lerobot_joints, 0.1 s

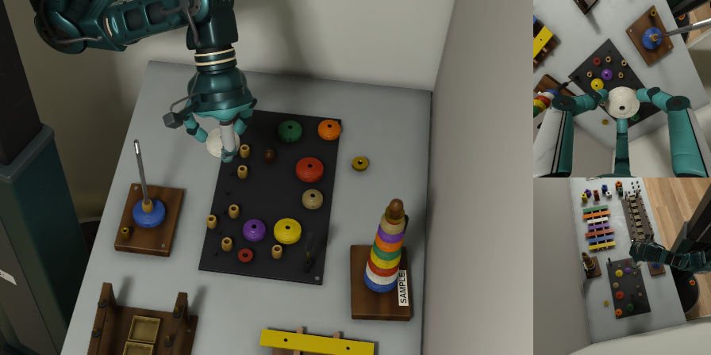R joints 81 2 121 -32 -97 -136, 74 -333 231, 0 -1 -100, 73 69 0, 48, tips 0 -32 152, 28 16 153, -29 17 152. Torso joints 830. Base. Camera -667 -820 1332, 52 28 -81, 49 -87 1
{"j1.pos": 81.0, "j2.pos": 2.4, "j3.pos": 121.4, "j4.pos": -32.2, "j5.pos": -96.9, "j6.pos": -136.0, "grip.pos": 33, "thumb_x.pos": 0.0, "thumb_y.pos": -31.6, "thumb_z.pos": 152.4, "index_x.pos": 28.0, "index_y.pos": 16.2, "index_z.pos": 152.6, "middle_x.pos": -29.0, "middle_y.pos": 16.8, "middle_z.pos": 152.4, "t1.pos": 830.1, "forward.pos": 0.0, "left.pos": 0.0, "turn_left.pos": 0.0}

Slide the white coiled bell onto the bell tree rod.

{"j1.pos": 84.0, "j2.pos": -1.5, "j3.pos": 130.3, "j4.pos": -36.2, "j5.pos": -104.1, "j6.pos": -134.9, "grip.pos": 23, "thumb_x.pos": 0.0, "thumb_y.pos": -24.3, "thumb_z.pos": 150.3, "index_x.pos": 18.0, "index_y.pos": 9.7, "index_z.pos": 149.5, "middle_x.pos": -18.8, "middle_y.pos": 11.2, "middle_z.pos": 149.1, "t1.pos": 830.0, "forward.pos": 0.0, "left.pos": 0.0, "turn_left.pos": 0.0}
